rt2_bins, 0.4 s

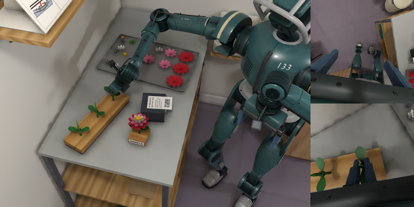R 458 -531 111, 14 -54 -83, -96 -26 1, 12. L 390 147 400, 0 0 -100, 0 -100 0, 110. Base. Camera 997 346 1197, -44 -47 -76, -73 68 0

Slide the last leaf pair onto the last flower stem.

0 128 128 121 128 128 128 255 128 128 128 128 128 128 0 128 128 128
